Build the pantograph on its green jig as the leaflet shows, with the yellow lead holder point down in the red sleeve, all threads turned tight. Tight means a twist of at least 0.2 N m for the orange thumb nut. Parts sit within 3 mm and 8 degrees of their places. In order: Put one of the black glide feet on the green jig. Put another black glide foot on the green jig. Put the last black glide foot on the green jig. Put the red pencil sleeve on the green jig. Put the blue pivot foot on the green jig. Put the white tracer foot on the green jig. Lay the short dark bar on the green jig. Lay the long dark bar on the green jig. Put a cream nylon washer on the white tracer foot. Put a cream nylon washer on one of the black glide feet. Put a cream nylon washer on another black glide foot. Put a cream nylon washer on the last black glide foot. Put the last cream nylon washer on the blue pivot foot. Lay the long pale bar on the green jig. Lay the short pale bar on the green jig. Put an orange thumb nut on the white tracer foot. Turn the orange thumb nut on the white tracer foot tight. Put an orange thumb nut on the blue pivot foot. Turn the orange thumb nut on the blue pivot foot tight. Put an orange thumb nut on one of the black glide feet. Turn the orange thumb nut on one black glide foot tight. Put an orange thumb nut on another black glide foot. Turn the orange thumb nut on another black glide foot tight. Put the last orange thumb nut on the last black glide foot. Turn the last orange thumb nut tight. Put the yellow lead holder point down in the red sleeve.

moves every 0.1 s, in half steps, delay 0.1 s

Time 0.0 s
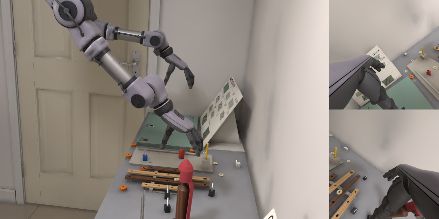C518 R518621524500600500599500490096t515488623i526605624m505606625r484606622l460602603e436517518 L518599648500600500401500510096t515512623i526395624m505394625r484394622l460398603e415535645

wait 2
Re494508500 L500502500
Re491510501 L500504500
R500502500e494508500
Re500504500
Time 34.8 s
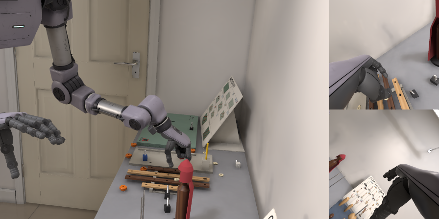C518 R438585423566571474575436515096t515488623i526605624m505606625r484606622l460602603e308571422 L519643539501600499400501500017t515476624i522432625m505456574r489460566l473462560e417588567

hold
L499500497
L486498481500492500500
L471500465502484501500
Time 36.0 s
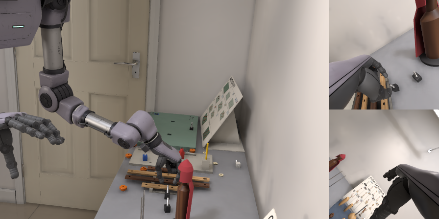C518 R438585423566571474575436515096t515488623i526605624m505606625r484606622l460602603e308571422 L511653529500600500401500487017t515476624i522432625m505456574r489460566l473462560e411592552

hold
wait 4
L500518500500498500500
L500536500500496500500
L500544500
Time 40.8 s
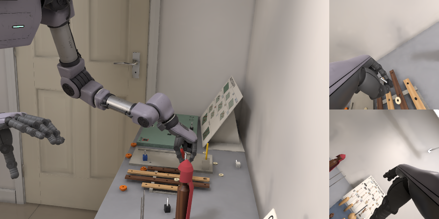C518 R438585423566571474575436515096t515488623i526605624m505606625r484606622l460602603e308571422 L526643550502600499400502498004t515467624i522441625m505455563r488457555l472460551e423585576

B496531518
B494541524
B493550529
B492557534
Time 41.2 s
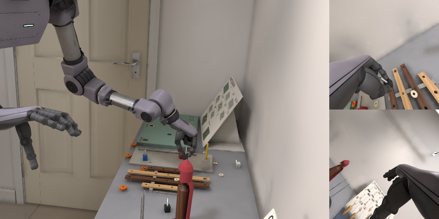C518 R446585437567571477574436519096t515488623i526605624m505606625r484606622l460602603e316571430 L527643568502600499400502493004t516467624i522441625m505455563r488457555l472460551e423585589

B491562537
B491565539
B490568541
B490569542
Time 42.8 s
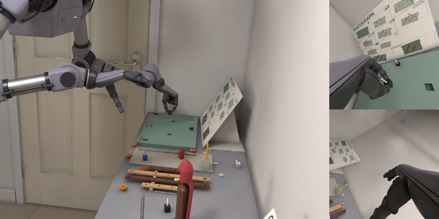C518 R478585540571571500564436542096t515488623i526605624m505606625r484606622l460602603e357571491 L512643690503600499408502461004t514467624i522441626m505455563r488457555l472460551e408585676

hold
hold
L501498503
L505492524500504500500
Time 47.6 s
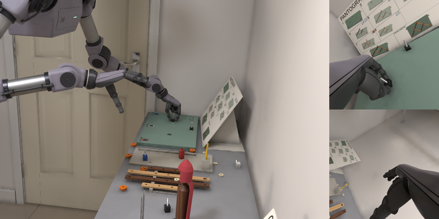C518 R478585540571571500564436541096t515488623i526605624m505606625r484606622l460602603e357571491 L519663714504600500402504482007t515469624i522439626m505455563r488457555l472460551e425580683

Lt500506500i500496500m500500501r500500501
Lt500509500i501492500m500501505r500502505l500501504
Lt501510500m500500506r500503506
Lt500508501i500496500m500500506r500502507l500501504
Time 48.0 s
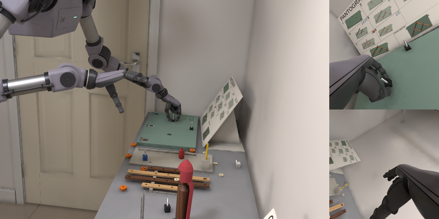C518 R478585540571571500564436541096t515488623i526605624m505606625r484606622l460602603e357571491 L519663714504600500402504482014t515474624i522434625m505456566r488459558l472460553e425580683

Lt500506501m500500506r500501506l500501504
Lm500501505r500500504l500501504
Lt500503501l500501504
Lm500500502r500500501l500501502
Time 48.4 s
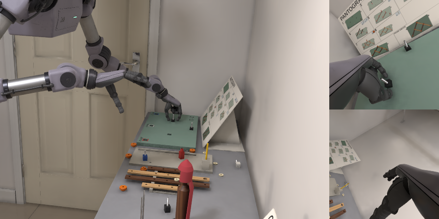C518 R478585540571571500564436541096t515488623i526605624m505606625r484606622l460602603e357571491 L519663714504600500402504482020t515479624i522431625m505456573r489460565l473461558e425580683

L498486499t500501500l500501501
L498458499
L499422497500498500500t500497500
L498394495500492500500t500496500
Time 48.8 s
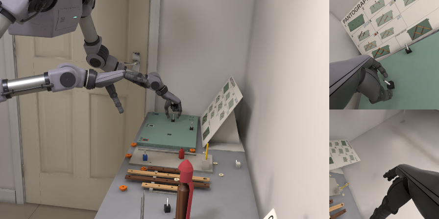C518 R478585540571571500564436541096t515488623i526605624m505606625r484606622l460602603e357571491 L518657714504600500402504482021t515479624i522432625m505456574r489460566l473462559e422579685

L495388485500484500500
L491402475499476502500
L489428468499470502500
L488452465499468502500
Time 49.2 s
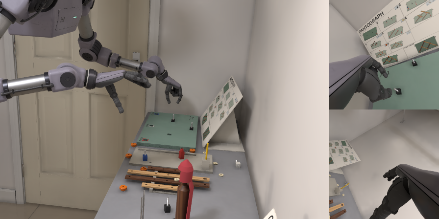C518 R478585540571571500564436541096t515488623i526605624m505606625r484606622l460602603e357571491 L517635710504600501405504469017t515476625i522432625m505456574r489460566l473462559e412574694

L489478474499474502500
L496492488
hold
hold
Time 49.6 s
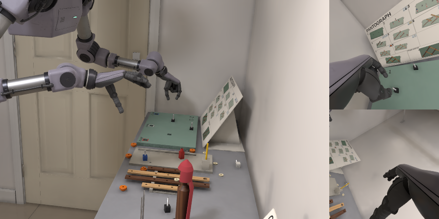C518 R478585540571571500564436541096t515488623i526605624m505606625r484606622l460602603e357571491 L515631706503600501410503456017t515476625i522432625m505456574r489460566l473462559e410575692

hold
B500498497
B500493489
B501485478
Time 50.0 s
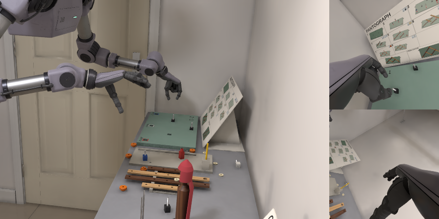C518 R477585539571571500565436541096t515488623i526605624m505606625r484606622l460602603e357571491 L516631705503600501410503456017t515476625i522432625m505456574r489460566l473462559e410575692

B501477466
B501470455
B501463445
B501458438
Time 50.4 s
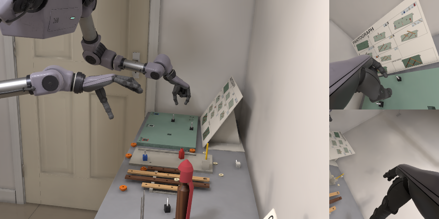C518 R471585520570571492569436534096t515488623i526605624m505606625r484606622l460602603e348571486 L527631680503600501406503466017t515476625i522432625m505456574r489460566l473462559e419575681

B500453429
B500450423
B500448421
B500448421
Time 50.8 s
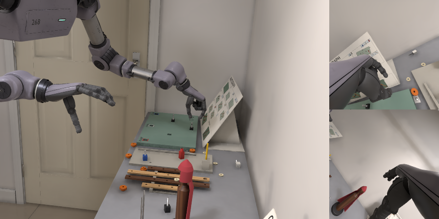C518 R452585485567571478574436519096t515488623i526605624m505606625r484606622l460602603e326571478 L541631630503600500401503487017t515476625i522432625m505456574r489460566l473462559e435576655

B500448421
B500448421
B500451426
B500454431
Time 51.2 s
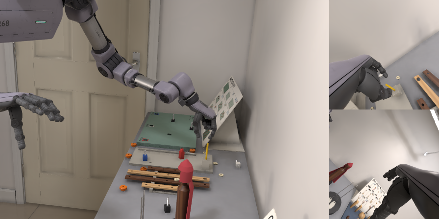C518 R425585453560571463577436501096t515488623i526605624m505606625r484606622l460602603e300571475 L544631573503600500401503510017t515476625i522432625m505456574r489460566l473462559e447576622

B500460440
B501465448
B501472458
B501480469
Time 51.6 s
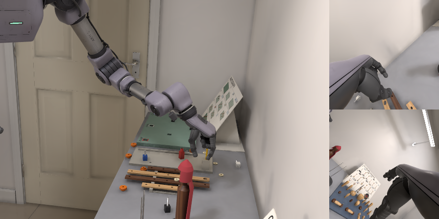C518 R399585433553571453576436488096t515488623i526605624m505606625r484606622l460602603e279571477 L538631532502600499404503527017t515476625i522432625m505456574r489460566l473462559e450576594

B501488481
hold
hold
hold
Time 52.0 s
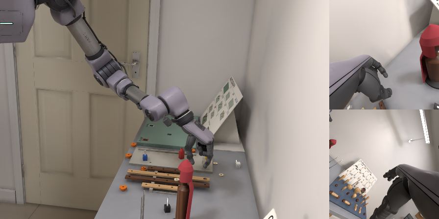C518 R392585429551571451575436485096t515488623i526605624m505606625r484606622l460602603e272571479 L535631521502600499405503531017t515476625i522432625m505456574r489460566l473462559e450576585

hold
hold
hold
L500500500
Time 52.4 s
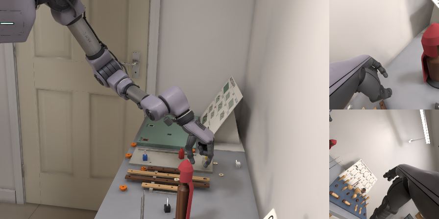C518 R392585429551571451575436485096t515488623i526605624m505606625r484606622l460602603e272571479 L535631521502600499405503531017t515476625i522432625m505456574r489460566l473462559e450575585

hold
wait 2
L484494517500494500500
L465490538500488500500
L443494565500478500500
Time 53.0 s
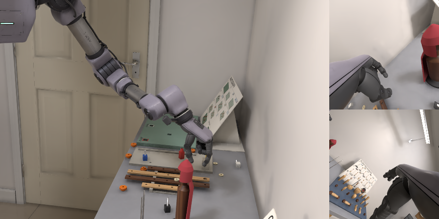C518 R392585429551571451575436485096t515488623i526605624m505606625r484606622l460602603e272571479 L533630523503600499404503528017t515476625i522432625m505456574r489460566l473462559e450575587

L424502579499466502500
L409512569499450502500
L407522542501436503500
L433534479501432503500
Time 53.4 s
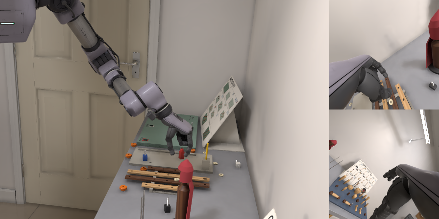C518 R392585429551571451575436484096t515488623i526605624m505606625r484606622l460602603e272571479 L517631538503600499400503500017t515476625i522432625m505456574r489460566l473462559e442568602

L461544421501436503500
L487548384500450504500
L500550383501462503500
L507550408502476501500
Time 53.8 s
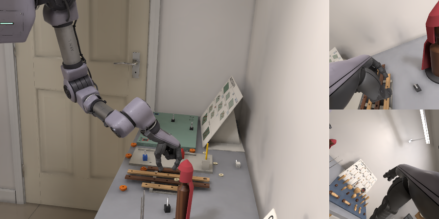C518 R392585429550571450575436485096t515488623i526605624m505606625r484606622l460602603e272571479 L509640522501600499409500459017t515476625i522432625m505456574r489460566l473462559e426588573

L506552431502484501500
L505552461
L503546482
L501528498498500499500
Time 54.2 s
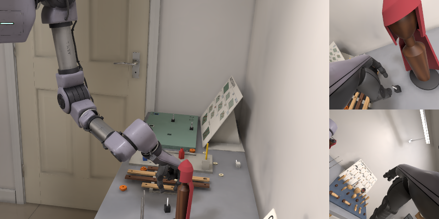C518 R392585429550571451575436485096t515488623i526605624m505606625r484606622l460602603e272571479 L511651510500600501413500450017t515476625i522432625m505456574r489460566l473462559e427592550

L499510502
hold
L500500500
hold
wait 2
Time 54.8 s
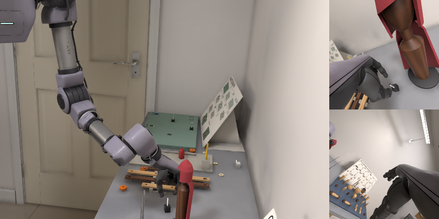C518 R392585429551571451575436485096t515488623i526605624m505606625r484606622l460602603e272571479 L511653510500600500413500450017t515476625i522432625m505456574r489460566l473462559e427592549

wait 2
L500518500499500502500
L500536500
L500544500
L498542499
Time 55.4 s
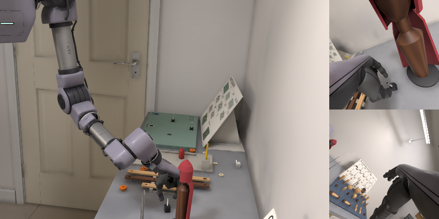C518 R392585429551571451575436485096t515488623i526605624m505606625r484606622l460602603e272571479 L511658510499600500413499450017t515476625i522432625m505456574r489460566l473462559e427592548

L497536501
L500528500
L500514500
hold
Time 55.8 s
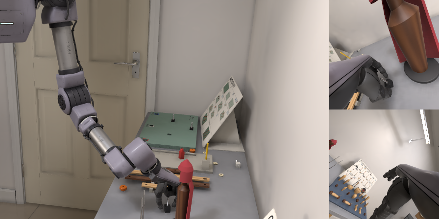C518 R392585429551571451575436485096t515488623i526605624m505606625r484606622l460602603e272571479 L511665510499600500413499450017t515476625i522432625m505456574r489460566l473462559e428591546

hold
L500500500
Lt500498500i500501500
Lt500495500i500505500
Lt500491500i499508500
Lt499495500i499507500
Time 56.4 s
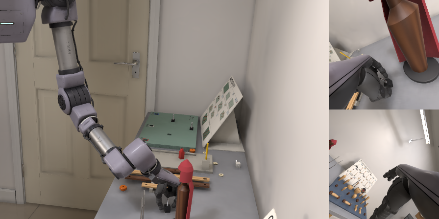C518 R392585429551571451575436485096t515488623i526605624m505606625r484606622l460602603e272571479 L511665510500600499413499450015t515474625i522433625m505456574r489460566l473462559e428591546

Lt500495500i500505500
Lt500499500i500501500
Lt501491497i499508497m500500499r500500499l500500499
Lt502483494i499516494m500500497r500500497l500500497
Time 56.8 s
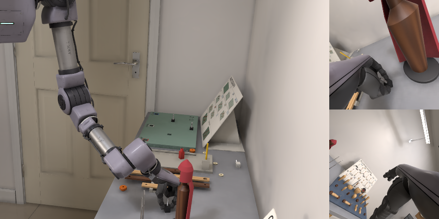C518 R392585429551571451575436485096t515488623i526605624m505606625r484606622l460602603e272571479 L511665510500600499413499450007t515469625i522439626m505456574r489460566l473462559e428591546

Lt502479492i498520491
Lm500500497r500500497
Lt504481493i498520491m500500497r500500497l500500498
Lm500500497l500500498
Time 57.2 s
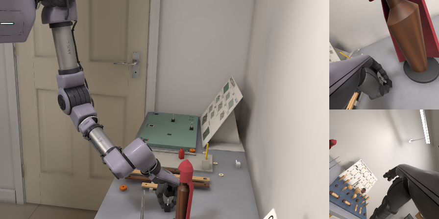C518 R392585429551571451575436485096t515488623i526605624m505606625r484606622l460602603e272571479 L511665510500600499413499450003t513466623i522440625m505456571r489460563l473462556e428591546

Lt506481493m500500497r500500497l500500498
L500496500m500500497r500499497l500499498
L500476500
L494452498500502500500t506481493m500500497r500499498l500499498
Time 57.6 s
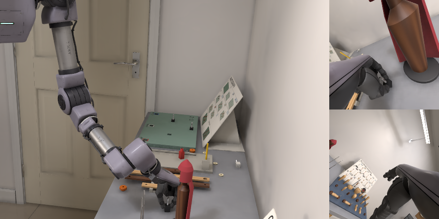C518 R392585429551571451575436485096t515488623i526605624m505606625r484606622l460602603e272571479 L511665510500600499413499450003t513466624i522440625m505456567r489460559l473462554e428591546

L470434490500512500500
L444428484500524500500
L442434489501542498500m500499498r500499499l500499499
L463444500501554498500
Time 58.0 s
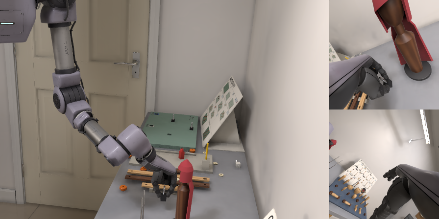C518 R392585429551571451575436485096t515488623i526605624m505606625r484606622l460602603e272571479 L505652508500600499409500458003t514466624i522440625m505456564r488459557l473461552e421592551

L505462515501554498500
L540478525499544497500r500499499l500499499
L550488525499530497500
L542494519498518499500
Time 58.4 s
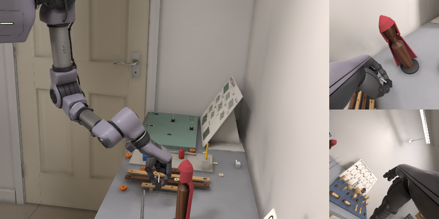C518 R392585429551571451575436485096t515488623i526605624m505606625r484606622l460602603e272571479 L504644510502600500400502492004t514466624i522440625m505455563r488458556l472460551e418591564

L521500511
L507500505500502500500
hold
hold
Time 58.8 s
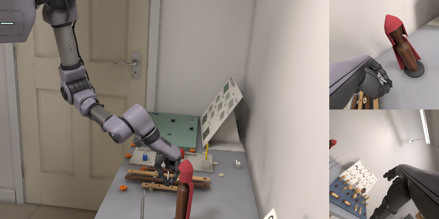C518 R392585429551571451575436485096t515488623i526605624m505606625r484606622l460602603e272571479 L510643513502600499400502500004t514466624i522440625m505455563r488457556l472460551e424589569

hold
B501503506
Lt506481493i498520491 B502509516
B503517528
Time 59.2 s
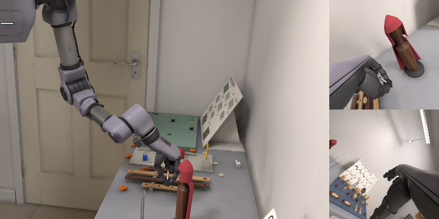C518 R393585429551571451575436485096t515488623i526605624m505606625r484606622l460602603e272571479 L510643513502600499400502500004t514466624i522440625m505455563r488457556l472460551e424589569

B504523539
B505529550
B506534560
B507538566
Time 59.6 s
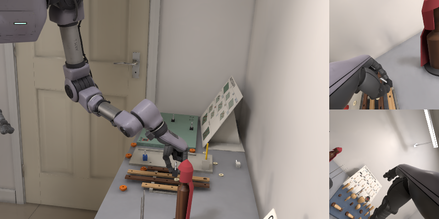C518 R410585437556571457576436493096t515488623i526605624m505606625r484606622l460602603e286571473 L517643534502600499401502489004t515466624i522440625m505455563r488457556l472460551e426589580

B507542571
B507545577
B507546579
B507546581
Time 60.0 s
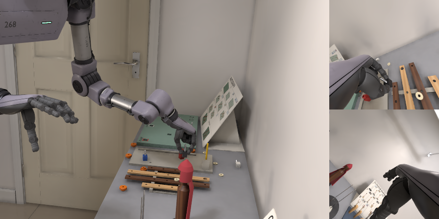C518 R442585458564571469576436509096t515488623i526605624m505606625r484606622l460602603e312571467 L527643574502600499405502469004t515466624i522440625m505455563r488457556l472460551e427589601

B507546581
B506545577
B506542572
B506538566
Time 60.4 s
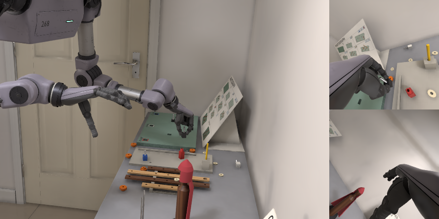C518 R471585488569571485572436526096t515488623i526605624m505606625r484606622l460602603e342571467 L526643621502600500415502447004t515466624i522440625m505455563r488457556l472460551e423589624

B506534559
B505528549
B504522538
B503516528
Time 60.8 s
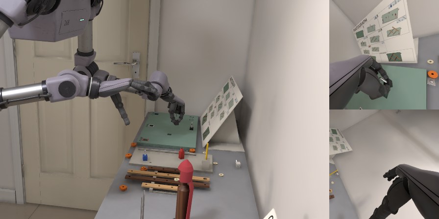C518 R487585515571571497566436538096t515488623i526605624m505606625r484606622l460602603e364571472 L519643656503600500425502433004t515466624i522440625m505455563r488457556l472460551e417589640

B502509516
hold
hold
hold
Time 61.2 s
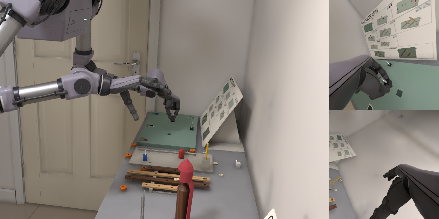C518 R491585524571571501564436542096t515488623i526605624m505606625r484606622l460602603e371571474 L515643667502600501429502429004t515466624i522440625m505455563r488457556l472460551e414589645

hold
hold
hold
L502502496501518498500
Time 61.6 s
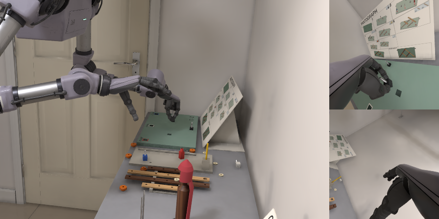C518 R491585524571571501564436542096t515488623i526605624m505606625r484606622l460602603e371571474 L515643666502600501429502429004t515466624i522440625m505455563r488457556l472460551e414589645

L504504495501536498500
L498510499501550498500
L492518503502556496500
L487532505502552496500
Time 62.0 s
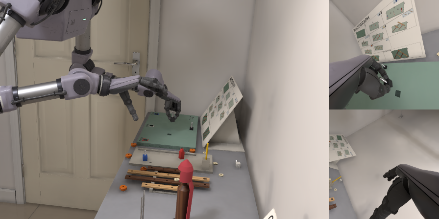C518 R491585524571571501564436542096t515488623i526605624m505606625r484606622l460602603e371571474 L515644665503600501415503447004t515466624i522440625m505455563r488457556l472460551e411588649

L489542506500544496500
L495544502499528497500
L497540501
L500524500
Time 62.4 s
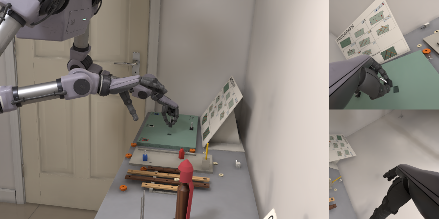C518 R491585524571571501564436542096t515488623i526605624m505606625r484606622l460602603e371571474 L513652666506600500403506475004t515466624i522440625m505455563r488457556l472460551e408585655

L500508500
L500500500
hold
hold
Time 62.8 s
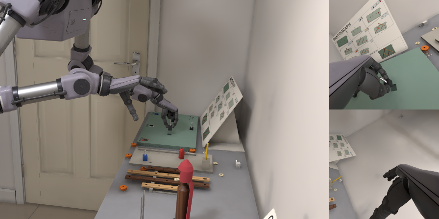C518 R491585524571571501564436542096t515488623i526605624m505606625r484606622l460602603e371571474 L513655666506600500403506476004t515466624i522440625m505455563r488457556l472460551e409586654

hold
hold
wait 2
L503512503490502513500
L508522507482502527500t506480493i498521491
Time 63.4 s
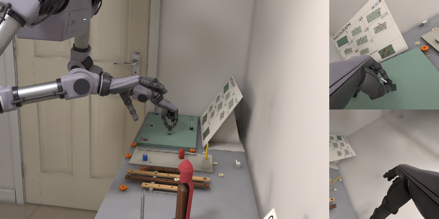C518 R491585524571571501564436542096t515488623i526605624m505606625r484606622l460602603e371571474 L513655666506600500403506476004t515466624i522440625m505455563r488457556l472460551e409586654

L511522509480504528500
L507518505484504524500
L499514502490502515500
L500508500
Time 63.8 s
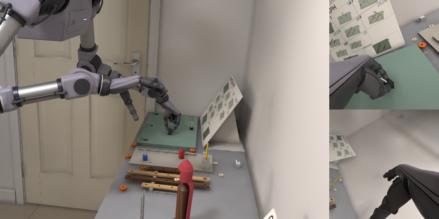C518 R491585524571571501564436542096t515488623i526605624m505606625r484606622l460602603e371571474 L514660667488598487403485479004t516467624i522440625m505455563r488457556l472460551e419585658

L502504501
L502502501
L504502502
L503502503
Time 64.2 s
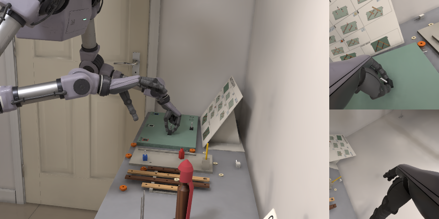C518 R491585524571571501564436542096t515488623i526605624m505606625r484606622l460602603e371571474 L514661667485598485404482479004t516467624i522440625m505455563r488457556l472460551e420585658

L506500502
L506500502503500499500
L502502501507500492500
L497502497513500484500
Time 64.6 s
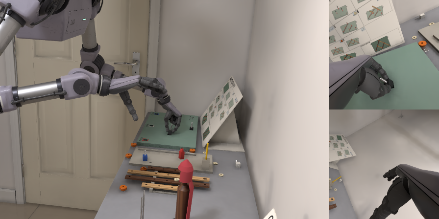C518 R491585524571571501564436542096t515488623i526605624m505606625r484606622l460602603e371571474 L515661667485598486404482479005t516467624i522441625m505455563r488457556l472460551e421585658

L493504495517500479500
L494508493518500477500
L494510493514500482500
L496508494507500488500t504479493i499519492
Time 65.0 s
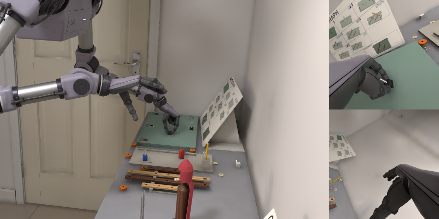C518 R491585524571571501564436542096t515488623i526605624m505606625r484606622l460602603e371571474 L514662667498600497402497478005t516468624i521441625m505455563r488457556l472460551e415587654

L499504497
hold
hold
L500502500t502489497i499510496
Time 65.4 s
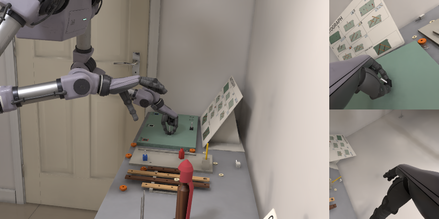C518 R491585524571571501564436542096t515488623i526605624m505606625r484606622l460602603e371571474 L513663666503600500402503478005t515467624i522441625m505455563r488457556l472460551e413587652

Lt501500500i500501500
Lt500501500i500499500
hold
Lt500501500i500499500
